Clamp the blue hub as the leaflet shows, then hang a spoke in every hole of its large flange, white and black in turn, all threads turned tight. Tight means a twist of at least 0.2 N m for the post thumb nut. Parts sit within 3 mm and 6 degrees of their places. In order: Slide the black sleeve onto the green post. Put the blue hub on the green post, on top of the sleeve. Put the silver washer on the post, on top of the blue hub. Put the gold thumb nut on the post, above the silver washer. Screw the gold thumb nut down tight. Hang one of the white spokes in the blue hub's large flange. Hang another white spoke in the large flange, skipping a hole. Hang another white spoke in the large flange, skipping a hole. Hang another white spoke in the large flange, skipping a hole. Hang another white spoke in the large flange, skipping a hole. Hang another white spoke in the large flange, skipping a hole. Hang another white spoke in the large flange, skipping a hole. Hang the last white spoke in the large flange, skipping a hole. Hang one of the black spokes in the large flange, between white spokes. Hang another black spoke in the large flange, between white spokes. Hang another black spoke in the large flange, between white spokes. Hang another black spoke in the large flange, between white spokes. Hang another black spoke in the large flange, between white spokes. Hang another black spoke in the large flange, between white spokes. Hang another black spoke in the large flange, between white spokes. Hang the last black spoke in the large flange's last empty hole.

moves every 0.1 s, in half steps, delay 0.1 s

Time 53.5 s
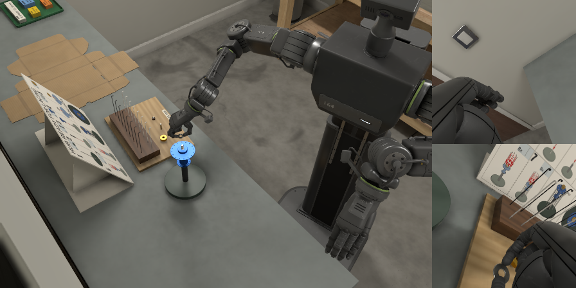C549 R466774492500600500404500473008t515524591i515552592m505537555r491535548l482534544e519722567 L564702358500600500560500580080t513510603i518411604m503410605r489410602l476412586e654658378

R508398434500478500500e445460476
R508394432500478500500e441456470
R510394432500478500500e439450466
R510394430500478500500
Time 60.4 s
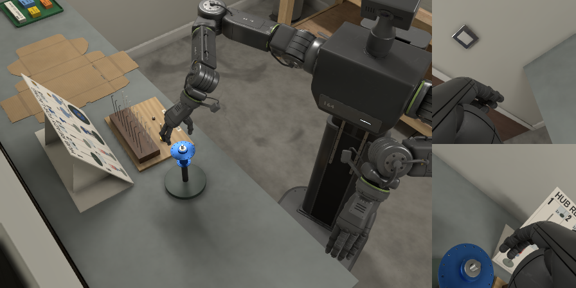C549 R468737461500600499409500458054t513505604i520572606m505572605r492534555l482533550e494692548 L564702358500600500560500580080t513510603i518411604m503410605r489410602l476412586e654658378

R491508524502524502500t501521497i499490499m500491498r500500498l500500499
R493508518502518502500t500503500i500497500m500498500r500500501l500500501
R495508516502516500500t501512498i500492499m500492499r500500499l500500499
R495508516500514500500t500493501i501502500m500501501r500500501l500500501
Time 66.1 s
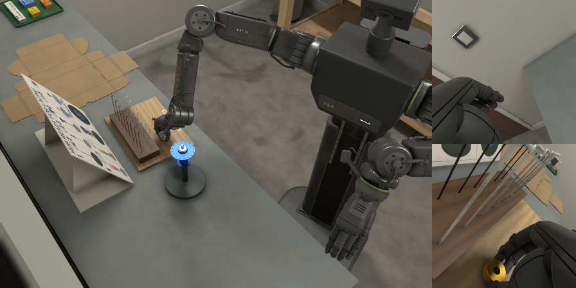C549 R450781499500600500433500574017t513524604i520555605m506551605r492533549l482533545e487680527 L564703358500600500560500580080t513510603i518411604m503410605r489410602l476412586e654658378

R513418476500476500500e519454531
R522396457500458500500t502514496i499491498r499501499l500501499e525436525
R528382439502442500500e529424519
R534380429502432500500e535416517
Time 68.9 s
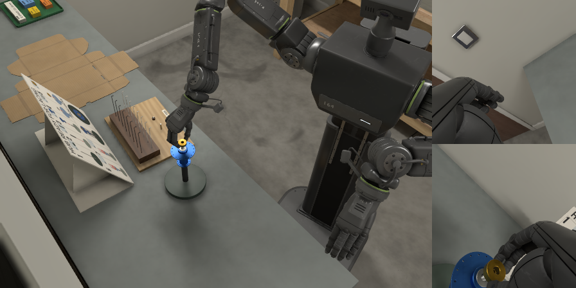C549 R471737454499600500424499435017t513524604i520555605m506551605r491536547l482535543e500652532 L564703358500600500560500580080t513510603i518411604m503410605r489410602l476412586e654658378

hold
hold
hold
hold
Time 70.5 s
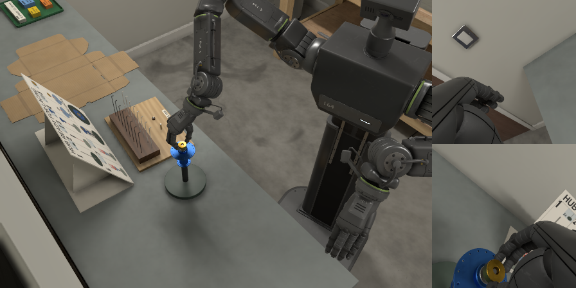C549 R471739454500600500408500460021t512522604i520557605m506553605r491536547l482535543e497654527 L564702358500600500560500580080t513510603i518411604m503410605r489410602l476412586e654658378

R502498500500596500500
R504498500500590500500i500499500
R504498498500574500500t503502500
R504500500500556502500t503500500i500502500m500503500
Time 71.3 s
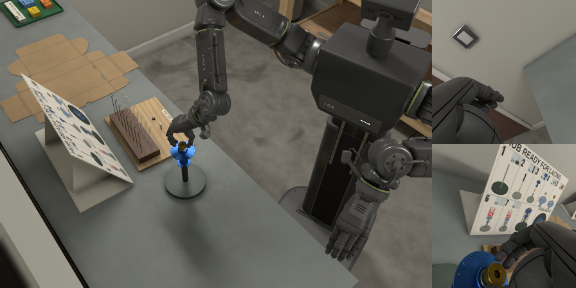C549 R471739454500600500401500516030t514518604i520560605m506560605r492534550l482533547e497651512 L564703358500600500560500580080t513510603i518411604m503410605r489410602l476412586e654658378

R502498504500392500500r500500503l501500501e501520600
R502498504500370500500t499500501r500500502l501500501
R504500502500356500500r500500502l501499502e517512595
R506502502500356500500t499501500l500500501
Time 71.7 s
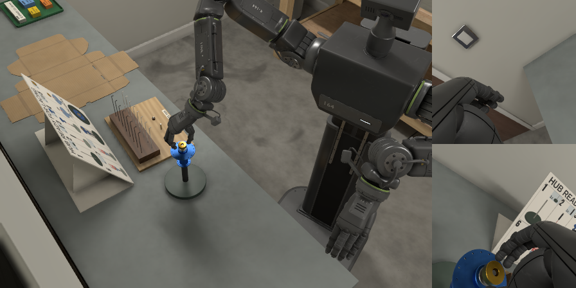C549 R471739454501600501409501459031t513517604i520560605m506560605r492534554l482533548e497653525 L564702358500600500560500580080t513510603i518411604m503410605r489410602l476412586e654658378

R506500500498382500500r500500501l500500501
R498494498496418504500r500500501e532440455
R494490498496444504500l500500501
R496492500496454504500e478564559
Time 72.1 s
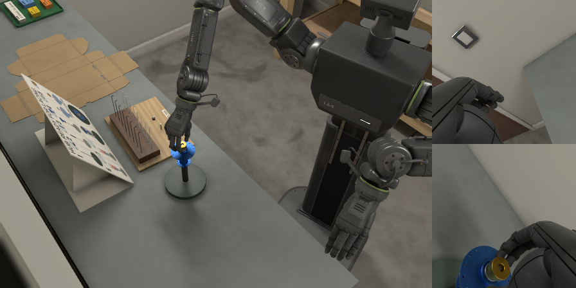C549 R471740454500600501455501411030t513518604i520561605m506560605r492534555l482532550e502647527 L564703358500600500560500580080t513510603i518411604m503410605r489410602l476412586e654658378

R502496502498454500500e463610589
R504500504498452498500
R502500502500434500500
R502500500502406500500
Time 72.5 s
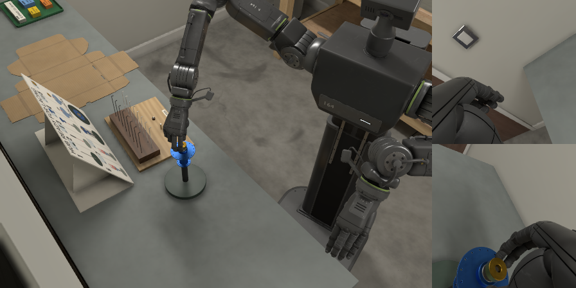C549 R471740454500600500483500402030t513518604i520561605m506560605r492534556l482532550e496666541 L564702359500600500560500580080t513510603i518411604m503410605r489410602l476412586e654658378

R502498502502382500500
R502498504500376500500
R504496502496384498500
R508496498496406498500
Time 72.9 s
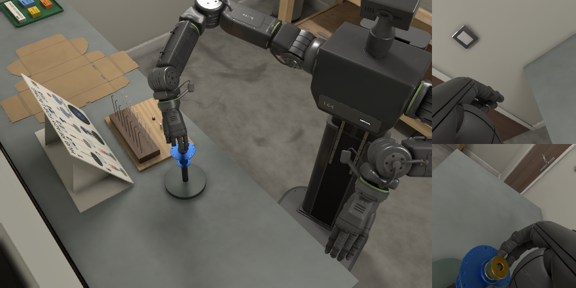C549 R470740454500600501548501412031t513518604i520563606m506561605r492534556l482532550e491678537 L563703358500600500560500580080t513510603i518411604m503410605r489410602l476412586e654658378

R508496498496436498500t500504500i500499500
R506498500498472500500
R504498502500512500500t500501500i500499500
R502498502502552502500t500504499i499496499m500497499r500500499l500500499
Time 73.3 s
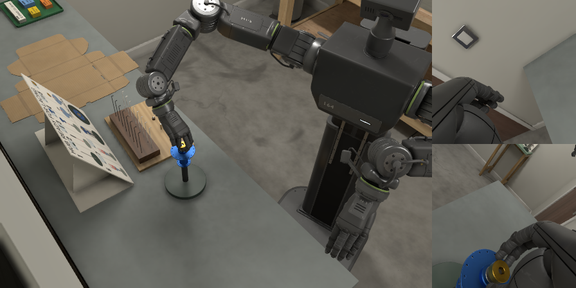C549 R471739454500600500567500426027t513521604i520561606m506561605r492534556l482533550e489677531 L564703358500600500560500580080t513510603i518411604m503410605r489410602l476412586e654658378

R500500504502590502500t501509498i499493499m500494499r500500497l501500498e522514567
R502500502500618502500t501514496i499492498m499492498
R502498500498628500500i499492498l501501498e532490563
R502498498494616500500t500509497i499490498m499491497r500500498l501500498
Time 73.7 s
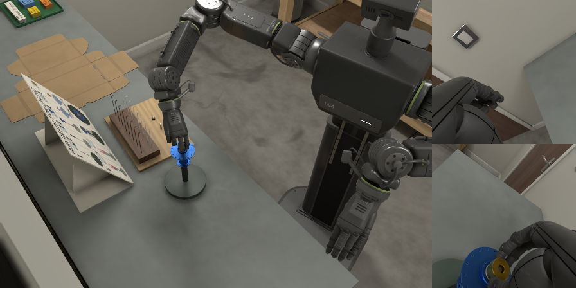C549 R471740454500600502514502401019t514528603i520559605m505559605r492534553l482533548e493679543 L564702358500600500560500580080t513510603i518411604m503410605r489410602l476412586e654658378

R500496500496602502500r500500498
R500498502498590502500t500510497m500494498r500500498l500500498e530366453
R504498502500588500500t500511497m501496499r500500498l500500498e515420465
R506498500498590500500t500512497i498490498r500500498e498488488
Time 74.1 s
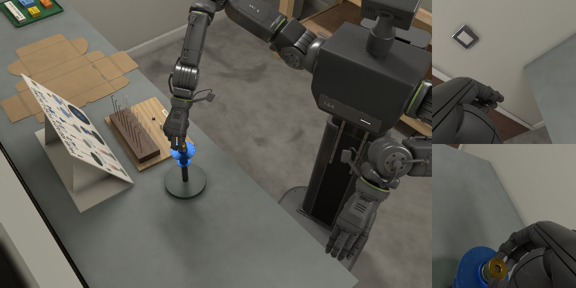C549 R471740454500600501464501407017t513527603i521558605m505555604r492534551l482533546e497665541 L564703358500600500560500580080t513510603i518411604m503410605r489410602l476412586e654658378

R502498502496596500500
R500498502496612502500t503510497i498492498r500501498l500501499
R498498502498628502500t503508498m500497500e477482417
R498498500500634502500t502506498i499494498m500499500l500501499e484450379
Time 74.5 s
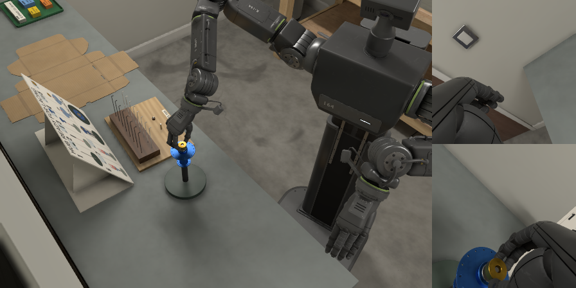C549 R471740454501600500413501451018t513526604i520557605m506555604r492534548l482534544e495663535 L564702359500600500560500580080t513510603i518411604m503410605r489410602l476412586e654658378

R500498498500628504500t500504499i499495499m500501501r500501499l500501499
R500498498500606502500t501504499i499498500m499500500e506446374
R500500500500584502500e514454394
R502498500500554500500t505505499r499501501l500500501
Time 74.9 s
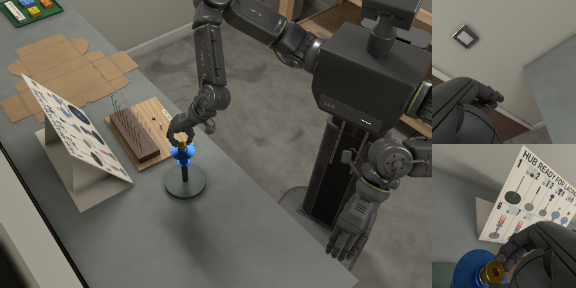C549 R471739454500600500401500514020t510523604i519555605m505554604r492535548l482535543e495654515 L564703358500600500560500580080t513510603i518411604m503410605r489410602l476412586e654658378

Rt503504499m500501500r499500501
R500500500500512500500t503503500r500500502l500500502
hold
Rt504506499i500498499m500499500
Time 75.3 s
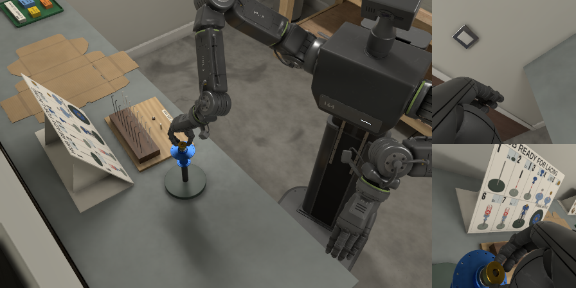C549 R471739454500600500404500526021t509522604i519555605m505555604r492535549l482534545e496652511 L564702358500600500560500580080t513510603i518411604m503410605r489410602l476412586e654658378

hold
R500500500500496500500i500499500
R500500500500490500500t503503499i500502500m500502500r500500501l501499502
R500500500500474498500t503498500i501504500m501505500r500499504l501499503
R500500500500446498500t503496501i501505501m501506501r500500503l500500503
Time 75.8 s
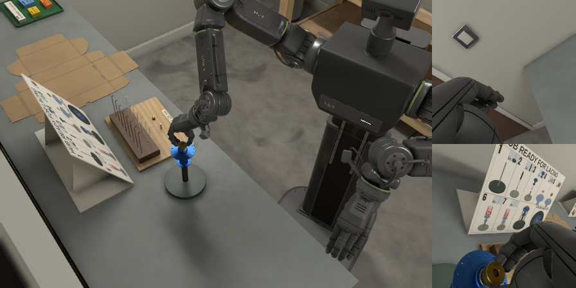C549 R471739454499600500402499521022t509521604i519556605m505556604r492535551l482534547e496652512 L564703358500600500560500580080t513510603i518411604m503410605r489410602l476412586e654658378

R500500500500414498500t504496501r500500503
R500498502500384500500i500502500l500500501e502528610
R502498504500364500500
R506500504500354500500r500499501e521510591
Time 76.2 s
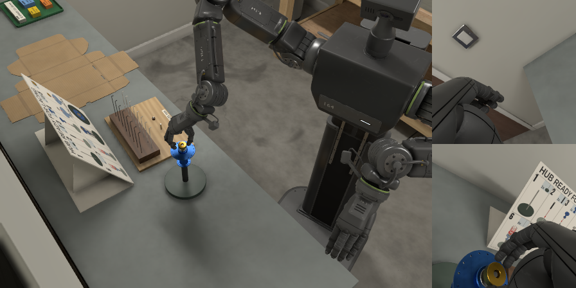C549 R470740454501600501404501473030t513518605i520560605m506560605r492535554l482534549e496655523 L564703358500600500560500580080t513510603i518411604m503410605r489410602l476412586e654658378

R508500502498360500500t499500500l500499501
R504498500498388500500e530446487
R496492498496416502500r500500501e512480496
R494492498496434504500e487550540
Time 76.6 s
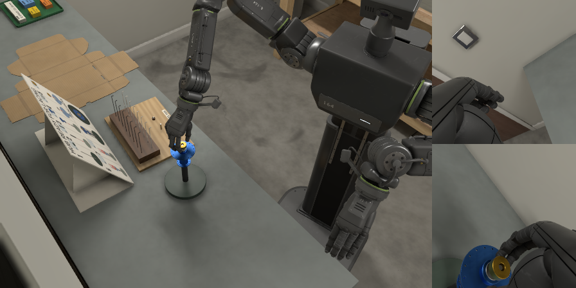C549 R472740454501600502449503414031t513517605i520562605m506560605r492534555l482533550e500653532 L564702358500600500560500580080t513510603i518411604m503410605r489410602l476412586e654658378

R496494500496440502500e471606573
R502498504498430500500
R502500504500404500500
R502500502500382500500
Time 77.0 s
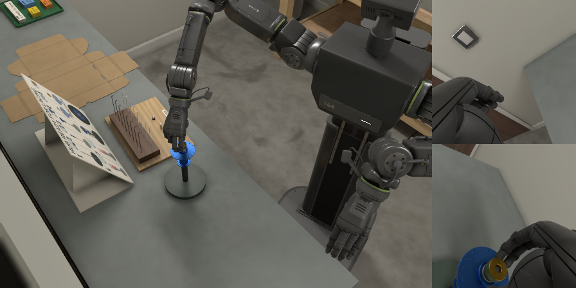C549 R471740454500600501493501400031t512518605i520561605m506560605r492534556l482533550e495672543 L564702359500600500560500580080t513510603i518411604m503410605r489410602l476412586e654658378

R502498504498374498500
R504496500496382498500
R506496498496400498500
R508496498498428500500t500505500i500499500m500499500
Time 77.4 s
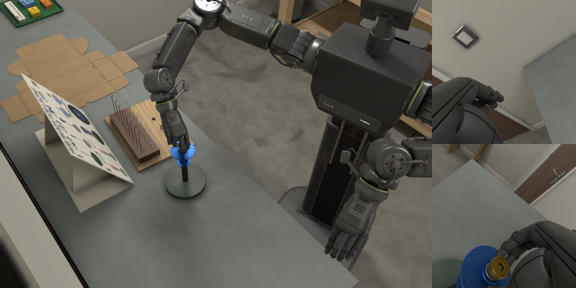C549 R470740454500600501557500418032t512518605i520562605m506561606r492534556l482533550e490677534 L563703358500600500560500580080t513510603i518411604m503410605r489410602l476412586e654658378

R506498500498464500500t501506499i500498500m500497499r500500499
R504498502500504500500t501510497i499496499m500495498r500500498l501500499
R502500502500546500500t501515496i499492499m499491498r500500497l501500498
R500500504502582502500t501514496i499493498m499491497
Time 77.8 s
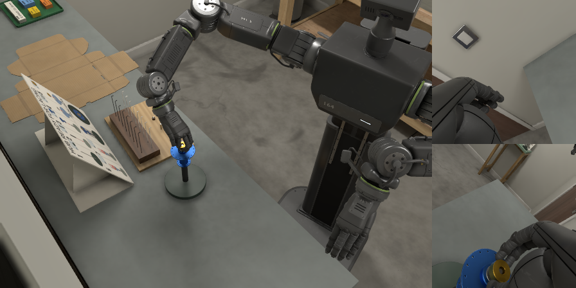C549 R471740454500600500566500425021t513526603i520559605m506560605r492534554l482533549e489677531 L564702358500600500560500580080t513510603i518411604m503410605r489410602l476412586e654658378

R500498504500614502500t501510497r500500498l501500498e529516579
R500498500498628502500i499493498m500490497r500500498l500500498
R502498498496620500500r500500498
R500498498496604500500t498509498r500500498l500500498
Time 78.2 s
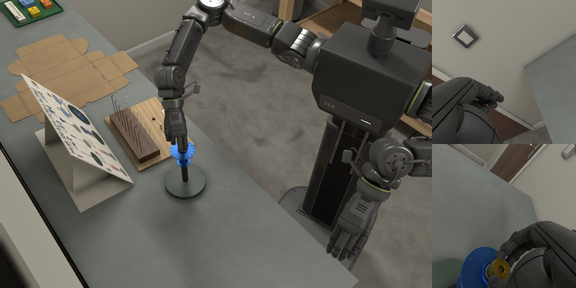C549 R471740454500600502509502400018t515528603i520559605m505559605r492534552l483533547e493678542 L564702358500600500560500580080t513510603i518411604m503410605r489410602l476412586e654658378

R498498500496590500500t497510497i499493499m500492498r500500498
R502500502498586500500e524396455
R504500502498586500500t497512496i499495499m500494498r500500498l500501498e505470480
R500500502498592502500
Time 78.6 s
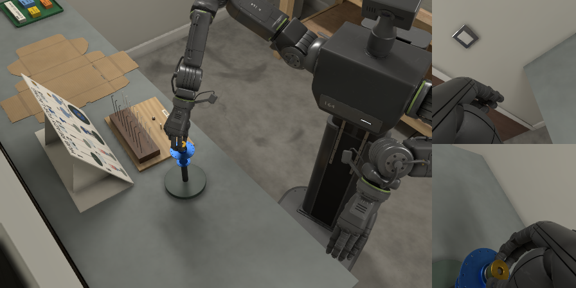C549 R472740454501600502451502413018t514527603i520557605m506558605r492534549l482533545e498660538 L564703358500600500560500580080t513510603i518411604m503410605r489410602l476412586e654658378

R496498504498604502500
R494498506498622504500r499501499l500501499
R496498504498632504500e482466397
R498500500498630504500
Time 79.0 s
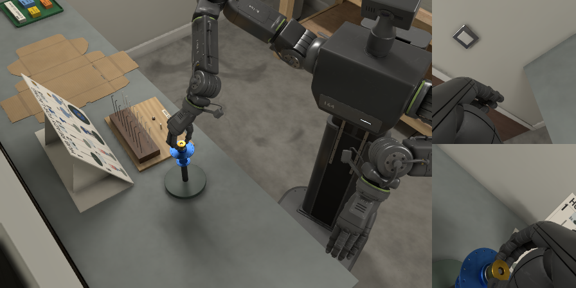C549 R471740454501600501412502453018t513527603i520557605m506558605r492534548l482534543e495663536 L564702358500600500560500580080t513510603i518411604m503410605r489410602l476412586e654658378

R500500498498616504500e498452374
R502502500500594502500t500512496i500496499r500501499e508456388
R500500504500564502500t500507498i500498500m499496499e515460414
R500500506500528502500t500501500i500501500m500499500r500499500
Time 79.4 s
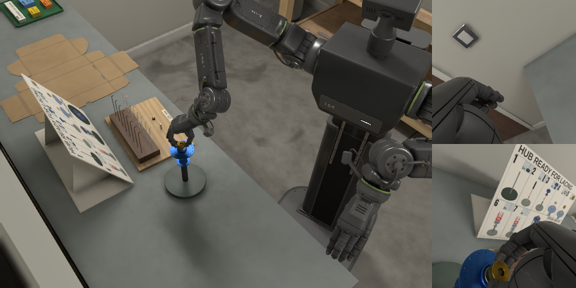C549 R471740453501600500402501519019t513526604i520556605m506557605r491535547l482535543e495654513 L564703358500600500560500580080t513510603i518411604m503410605r489410602l476412586e654658378

R498500506500488502500t500499500m500501500r500499501
R498500506500448500500i500502500m500503500
R498500506500412500500t499501499i500503500m500504500
R498500506500382500500i500502500e504528610
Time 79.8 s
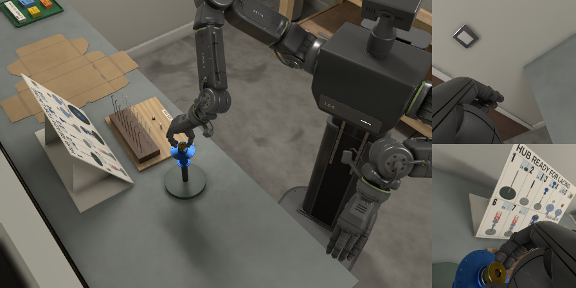C549 R471740454500600500400500506025t514521604i520558605m506559605r491534548l482535543e496653514 L564703358500600500560500580080t513510603i518411604m503410605r489410602l476412586e654658378

R500500504500362500500i500499500
R504500502500352500500e523504585
R506500500498364500500i500499500
R504496500496394502500t500499500l500500501e533438477
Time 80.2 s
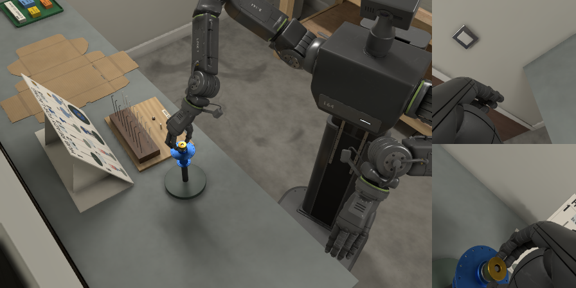C549 R471741454502600502432503427025t513523603i520560605m506561605r491534548l482535543e498655533 L563702359500600500560500580080t513510603i518411604m503410605r489410602l476412586e654658378

R500492498494424504500e519462479
R498492498496442504500e493526528
R498494500496446502500i499496499e474590569
R500498504498446500500i500498500
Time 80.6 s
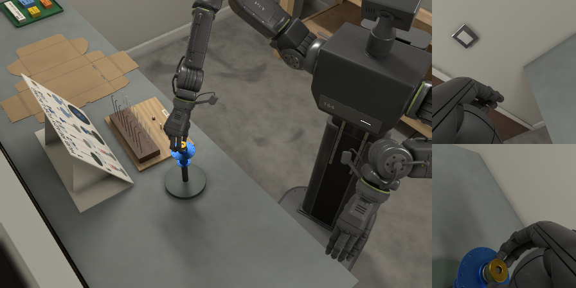C549 R471740454500600501462501407026t513522603i520559605m506561605r491534548l482535544e500651531 L564703358500600500560500580080t513510603i518411604m503410605r489410602l476412586e654658378

R502500502498428500500i500499500
R502500502500400500500
R504500504500380500500
R504498506500374500500
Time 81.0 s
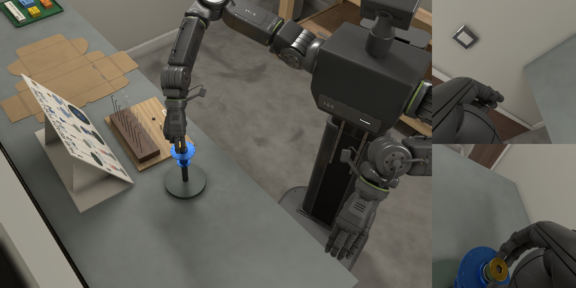C549 R470740454500600502516502401027t513522603i520561605m506561605r491534548l482535544e493678542 L563702358500600500560500580080t513510603i518411604m503410605r489410602l476412586e654658378

R506496502498386498500
R506496498496408498500i499494499
R506498498496436498500m500499500
R504498500498464500500i499494499
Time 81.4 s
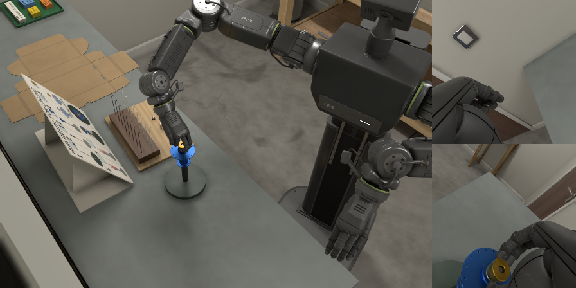C549 R471740454500600500567500426026t513522603i519560605m506561605r491534548l482535544e489677531 L564703358500600500560500580080t513510603i518411604m503410605r489410602l476412586e654658378

Ri500495499
hold
Ri500496499
hold
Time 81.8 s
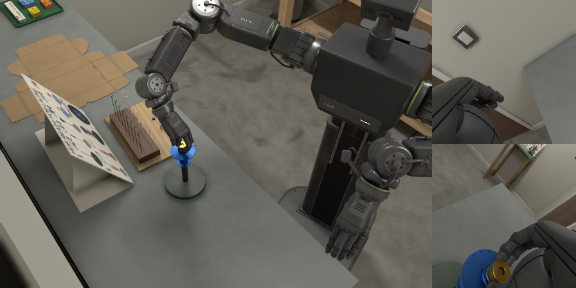C549 R471740454500600500572500431025t513522603i520558605m506561605r491534548l482535544e489676529 L564703358500600500560500580080t513510603i518411604m503410605r489410602l476412586e654658378

Rt500500501i500500501m500497500r500499507l501498506
R502498502500508500500t500499501m500499500
R502498502500520500500t500505500i500498500m499497499r500500505l500499504
R502500502500546500500t501511497i499495498m499494498r500501499l500501499
R502500502502576502500t501514496i499493498m499493498r500500497l501500498
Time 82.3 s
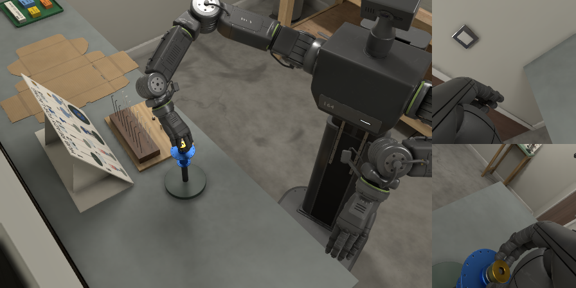C549 R471740454500600500567500426023t513524604i520558605m505560605r492534555l482533549e489677532 L564703358500600500560500580080t513510603i518411604m503410605r489410602l476412586e654658378

R502500504502608502500t501510497m500493498l501500498e527518579
R502498502498628502500t501510497i499491498m500491497r500500498l501500498e532500571
R502498498496622500500r500500498
R502498498494606500500t500509497r500500498l500500498
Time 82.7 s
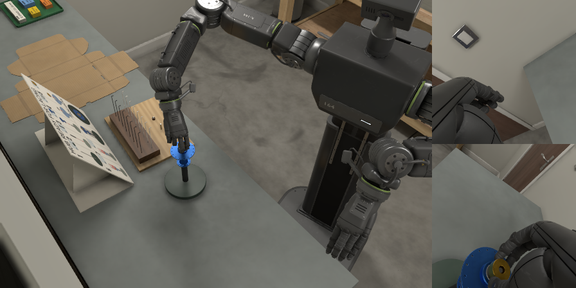C549 R471740454499600502512502401018t514528603i521558605m505558605r492534551l483533546e494677543 L564702358500600500560500580080t513510603i518411604m503410605r489410602l476412586e654658378

R500498500496592500500m500493498r500500498l500500498
R502498500498586500500t499511497m500495499r500500498e524392453
R504500500500588500500r500501498e505466478
R502498500498592500500
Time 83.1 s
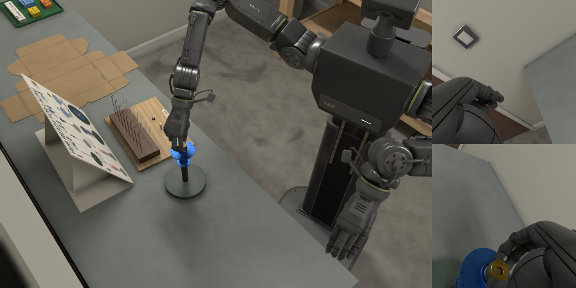C549 R471740454500600501464501407018t514526603i521557605m505556604r492533549l482533544e497661539 L564702358500600500560500580080t513510603i518411604m503410605r489410602l476412586e654658378

R498498502498602502500t500511497i498494499l500501499
R498496502498620504500t502509497i498495499m501496498r500501499
R498496500498632504500t501508498i498495499m501497499e482464395
R500498498498632504500t500507498l500501499
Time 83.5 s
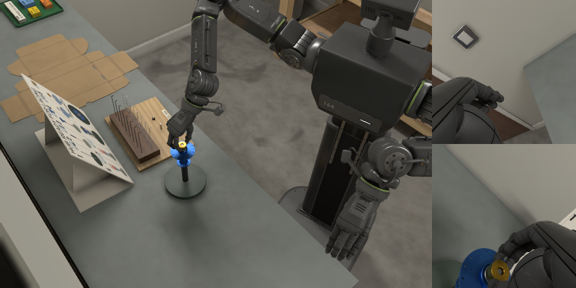C549 R471740454501600501413501451018t513526604i521557605m505556605r492535548l482534543e494662531 L564702358500600500560500580080t513510603i518411604m503410605r489410602l476412586e654658378

R502498498498618502500t499507498i499496499m500498500r499501499
R502500498500596502500t500508498i500498500m500499500e506458388
R502500500500568500500t502505499i500499500r500501500e515458408
R500498500500532500500t502501500i499500500m500499500r501500500
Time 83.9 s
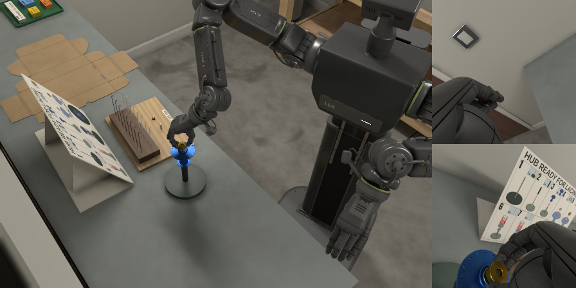C549 R471740453500600500401500514019t510524604i520556605m505555605r491536547l482535543e495654513 L564703358500600500560500580080t513510603i518411604m503410605r489410602l476412586e654658378

R500498502500492500500t502499500i500501500m500501500
R500498502500450500500t502498500i500502500m500502500r500499500
R500498502500414500500t502498500i500503500m500503500
R502500504500386500500t501498500i500503500m500503500e502528608
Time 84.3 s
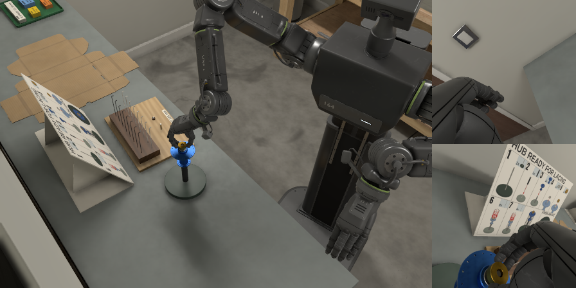C549 R471740453500600500400500507023t511521604i520557605m505557605r492535547l482535542e495653517 L564703358500600500560500580080t513510603i518411604m503410605r489410602l476412586e654658378

R502500504500366500500m500501500
R506500502500354500500e521512591
R506500502500360500500
R504498500498388500500t500499500m500501500r500499502l501498502
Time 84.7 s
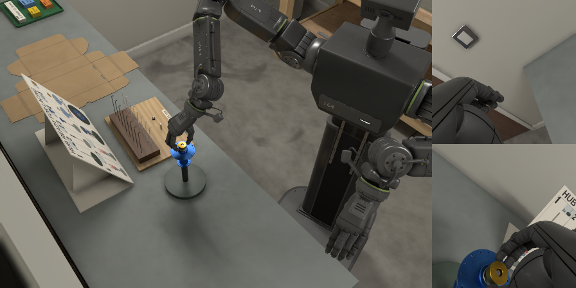C549 R472740453501600502424502435027t512520604i520560605m505558605r492535547l482535542e498655532 L564702359500600500560500580080t513510603i518411604m503410605r489410602l476412586e654658378

R498492498496420502500r500498502e517464485
R496492498496440504500r500500502
R496494500496446502500r500500502l500500501
R500498504498440500500t501499500m500501500r500501504l500500503
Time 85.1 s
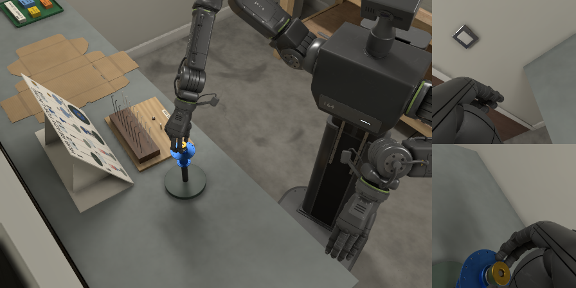C549 R472740453500600501460501408028t512519604i520560605m505560605r492533549l482533544e500652531 L564703358500600500560500580080t513510603i518411604m503410605r489410602l476412586e654658378

R502498502500416500500i500501500
R502500502500390500500r500500502
R502498504500376500500r500500502l500500501
R502498502498376498500l500500501
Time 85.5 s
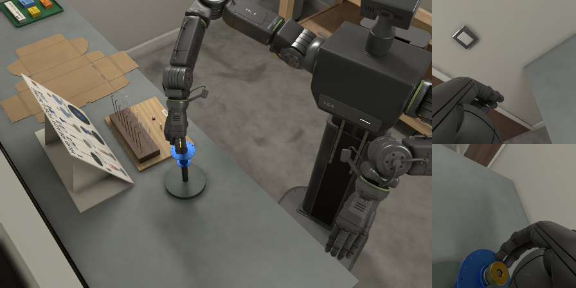C549 R471740453500600502513502401030t513518604i520561605m505561605r492534553l482533547e492678541 L563702359500600500560500580080t513510603i518411604m503410605r489410602l476412586e654658378

R506496498496394498500l500500501
R508496496496414498500t500501500i500499500m500499500r500500502l500500502
Rt500504500i500495500m500496500l500500502
R504498500498486500500
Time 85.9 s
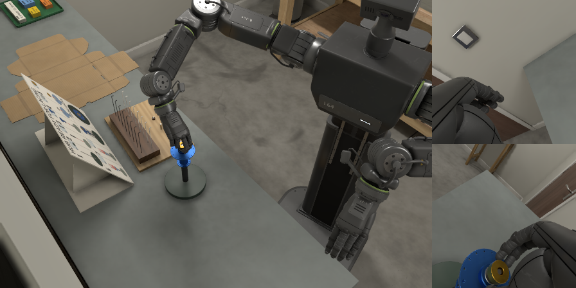C549 R471740453500600500566500425029t513519604i520560605m505560605r492534555l482533549e489676530 L564703358500600500560500580080t513510603i518411604m503410605r489410602l476412586e654658378

R502498502500530502500t499500500i500499500m500500501
R502500502502568502500t500505499i500498499m500498499r500500499
R502498504502604502500t501511497i499495498m500495498r500500497l500500498e525512573
R504498502500626500500t501516496i499492498m499492497l501500498
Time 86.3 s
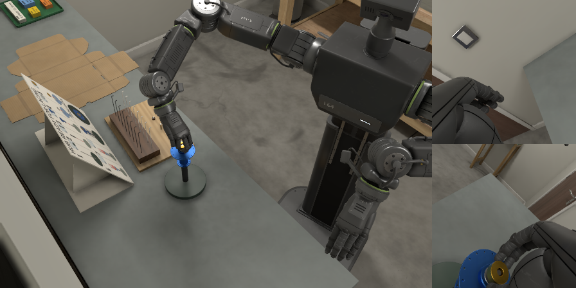C549 R471740453500600501550501414022t513523604i520557605m505557605r492534555l482533550e491678537 L564703358500600500560500580080t513510603i518411604m503410605r489410602l476412586e654658378

R504496498496622500500t501512497i499492498e530464545
R504496496494604500500i499491498r499500498l501500498
R502496498496588502500t502512496r499500498
R504496500498580500500t502514496r500500498l500500498e532364437
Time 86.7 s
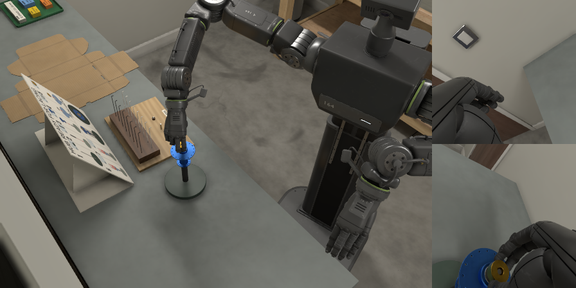C549 R471740453500600501485501401018t512524604i520556605m505555604r492534552l483533547e496667541 L564702359500600500560500580080t513510603i518411604m503410605r489410602l476412586e654658378

R506498500500580498500m501496499r500500498l500500498e518422457
R506498500498584498500
R502498500498588500500t502512497r500500498l500500498
R500496500498604502500t504510498i499494499r500501498
